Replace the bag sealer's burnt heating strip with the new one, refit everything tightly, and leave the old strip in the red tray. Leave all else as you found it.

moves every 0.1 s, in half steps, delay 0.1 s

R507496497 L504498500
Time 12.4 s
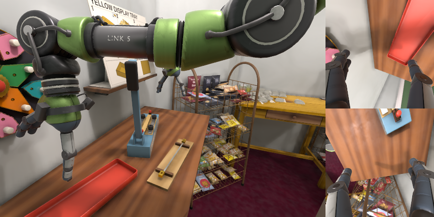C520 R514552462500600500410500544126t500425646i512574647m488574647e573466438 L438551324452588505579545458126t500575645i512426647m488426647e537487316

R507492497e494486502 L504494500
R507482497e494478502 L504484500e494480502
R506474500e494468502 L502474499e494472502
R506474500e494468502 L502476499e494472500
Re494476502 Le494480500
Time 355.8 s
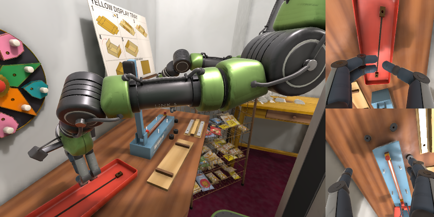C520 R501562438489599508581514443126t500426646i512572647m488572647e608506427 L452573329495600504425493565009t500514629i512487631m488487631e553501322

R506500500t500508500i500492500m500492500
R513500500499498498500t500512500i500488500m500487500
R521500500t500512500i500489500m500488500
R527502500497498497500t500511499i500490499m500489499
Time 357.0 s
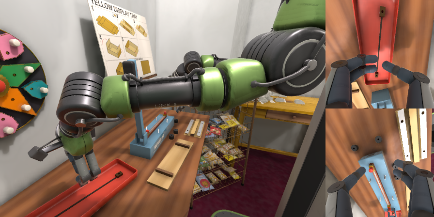C520 R516565438494600505583508445060t500461646i512539647m488536646e620507428 L452573329495600504425493565009t500514629i512487631m488487631e553501322

R556518498499496496500t500512500i500488500m500488500
R556520498499496496500t500512500i500487500m500488500
R553520497497494497500t500513500i500487500m500488500
R555522496497492497500t500513500i500487500m500488500
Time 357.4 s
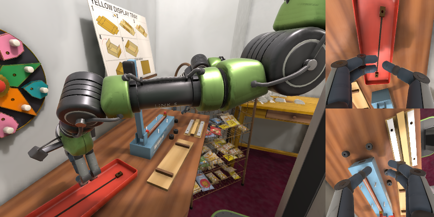C520 R525569437496600504584505447031t500475646i512525647m488522647e628507428 L452573329495600504425493565009t500514629i512487631m488487631e553501322

R555522496497492497500t500504500i500497500m500499500
R555522494499490496500t500505498i500495498m500496499
R553522495499488496500t500504500i500495500m500496500
R550524493496486495500t500503499i500497499m500498499
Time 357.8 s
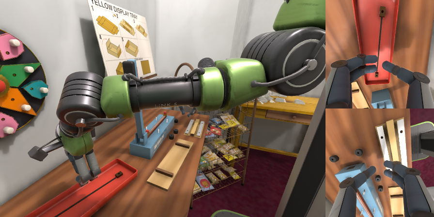C520 R534572436498600502587503451015t500484645i512517646m488516646e636507429 L452573329495600504425493565009t500514629i512487631m488487631e553501322

R544522493496486495500t500505499i500496499m500497499
R540522494496486495500t500502500i500497500m500498500
R534520494496486495500t500502500i500499500
R528520496496488495500t500503499i500497499m500497499
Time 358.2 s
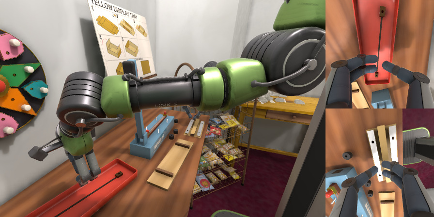C520 R542576435501600500591499459007t500488645i512512646m488512646e642506429 L452573329495600504425493565009t500514629i512487631m488487631e553501322

R522516496497490497500t500499501i500499501m500499501
R518512497497492497500t500501500i500499500m500499500
R514508498498494499500t500503499i500498499m500498499
R508504500499496498500t500499500i500500501m500501500
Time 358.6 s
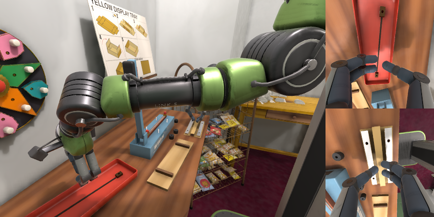C520 R545579434503600499593496464005t500489645i512511646m488511646e644505428 L452573329495600504425493565009t500514629i512487631m488487631e553501322

Rt500498501i500501501m500501501
R502500499
hold
hold
R502506499
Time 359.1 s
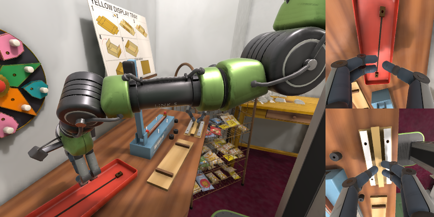C520 R546580434504600499594496465007t500488646i512511647m488512647e645505428 L452573329495600504425493565009t500514629i512487631m488487631e553501322

R504514499
R504518499
R502520499
R502516499
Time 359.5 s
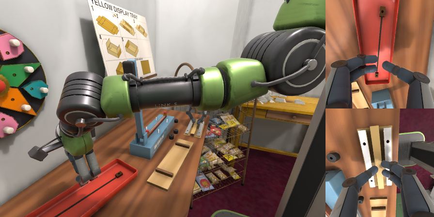C520 R546582434504600499594496465007t500488646i512511647m488512647e644505428 L452573329495600504425493565009t500514629i512487631m488487631e553501322

R502512499
hold
hold
hold
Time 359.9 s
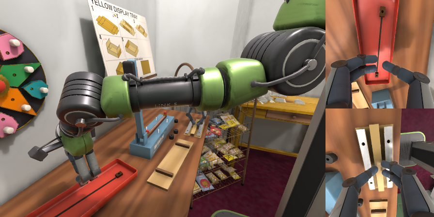C520 R546584434504600499594496465007t500488646i512511647m488512647e644505428 L452573329495600504425493565009t500514629i512487631m488487631e553501322

hold
R501500502
R501504502
R501508502
R502510499
R502510499
R502510499
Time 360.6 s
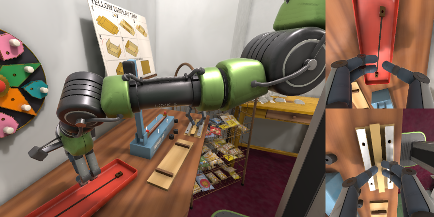C520 R546585434504600499594496465007t500488646i512511647m488512647e643505428 L452573329495600504425493565009t500514629i512487631m488487631e553501322

R502498499
hold
Rm500499499
R502500501
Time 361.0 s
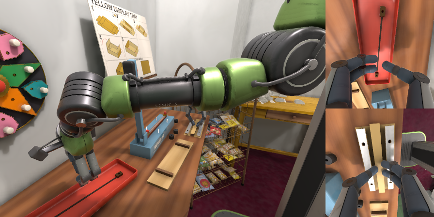C520 R546585434504600499594496465007t500488645i512511647m488512647e643505428 L452573329495600504425493565009t500514629i512487631m488487631e553501322

hold
hold
hold
R502502501
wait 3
